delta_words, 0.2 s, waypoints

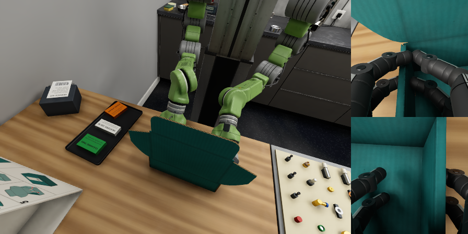R 5 518 319, -18 85 -49, -96 -5 28, 55, tips 19 -36 146, 18 35 147, -18 36 147, -18 -35 146. L 178 479 229, -23 43 -87, -91 22 34, 0, tips 18 9 147, 18 -3 143, -18 -14 143, -18 7 142. Base. Camera 1427, 6 73 68, 100 -9 0

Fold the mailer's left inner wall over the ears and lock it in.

R right 1 down 16 away 2 tipaway 1 ccw 1 tipleft 2 close 14t500500500i500473492m500499500r500508500 L right 1 down 27 tipaway 1 tipright 1t500499500i500505498m500514495r500491495 B500500500
